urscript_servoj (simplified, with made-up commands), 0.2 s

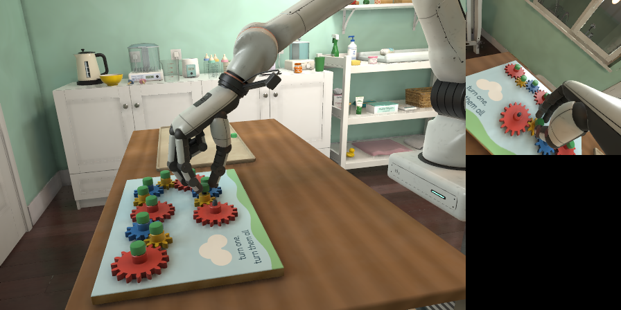R joints -7 25 94 -5 29 -10, 749 108 71, 0 0 -100, 99 14 0, 14, tips 21 48 176, 34 82 178, 9 84 178, -15 60 80, -31 60 72. Torso joints 358. Base. Camera 797 786 348, -15 -94 -31, -98 18 -5
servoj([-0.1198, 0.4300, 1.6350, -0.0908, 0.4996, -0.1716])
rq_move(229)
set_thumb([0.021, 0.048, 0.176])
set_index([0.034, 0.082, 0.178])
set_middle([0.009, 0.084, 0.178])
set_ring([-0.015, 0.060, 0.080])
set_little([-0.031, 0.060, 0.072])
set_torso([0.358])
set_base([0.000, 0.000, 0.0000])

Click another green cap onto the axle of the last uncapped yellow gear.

servoj([-0.1191, 0.4382, 1.6439, -0.0834, 0.4795, -0.1686])
rq_move(255)
set_thumb([0.022, 0.058, 0.173])
set_index([0.033, 0.078, 0.176])
set_middle([0.009, 0.079, 0.176])
set_ring([-0.015, 0.061, 0.079])
set_little([-0.030, 0.059, 0.072])
set_base([0.000, 0.000, 0.0001])
